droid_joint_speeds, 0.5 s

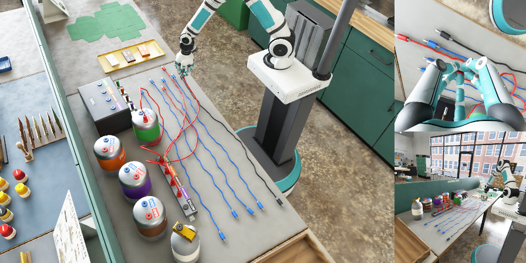R joints 45 34 115 0 23 -104, 421 -360 113, 10 -10 -99, 52 85 -3, 13, tips 0 -15 146, 15 -5 142, 11 11 146, -8 10 146, -14 -4 146. Torso joints 747. Base. Camera 1008 910 1285, -30 -56 -78, -88 47 0

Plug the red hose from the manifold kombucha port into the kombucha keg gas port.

[-0.46, -0.61, 0.55, 0.04, -0.39, 0.72, 1.00, 0.000, 0.008, -0.005, -0.009, 0.001, -0.005, -0.007, -0.009, -0.009, 0.006, -0.011, -0.008, 0.011, 0.004, -0.008, 0.000, 0.000, 0.000, 0.000]
